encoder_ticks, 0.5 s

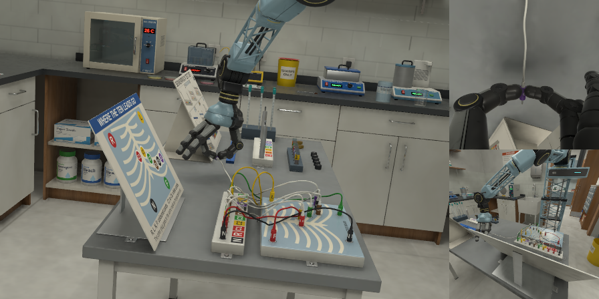R joints 17 95 -51 65 -95 -54 79, 667 -529 858, 12 4 -99, 95 28 12, 3, tips 0 -16 158, 30 112 167, 0 10 161, -30 110 168. Torso joints 833. Camera 908 1138 1298, -15 -96 -24, -99 13 9
2246,3127,1470,2786,966,1437,2944,3,0,-16,158,30,112,167,0,10,161,-30,110,168,833

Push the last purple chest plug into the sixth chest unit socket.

2318,3056,1632,2785,782,1538,2980,0,0,-5,151,30,106,170,0,-7,150,-30,106,170,831
